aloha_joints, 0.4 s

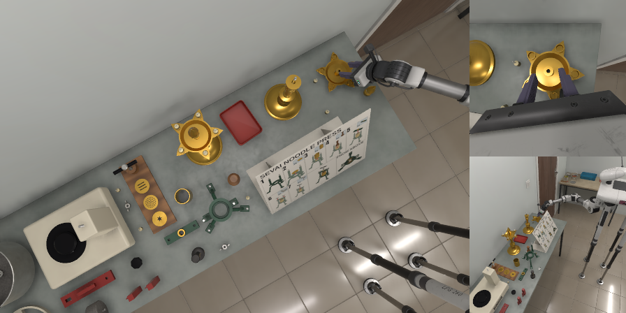R joints 45 82 -97 83 -110 50 27, 928 16 853, 52 20 -83, 32 -95 -3, 42. Torso joints 669. Base. Camera 729 599 2056, 9 -5 -99, -48 -88 0
[0.788, 1.431, -1.701, 1.455, -1.918, 0.872, 0.466, 0.38, 0.669, 0.000, 0.000, 0.000]

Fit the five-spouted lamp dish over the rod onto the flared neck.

[0.784, 1.428, -1.707, 1.454, -1.939, 0.867, 0.487, 0.38, 0.669, 0.000, 0.000, 0.000]
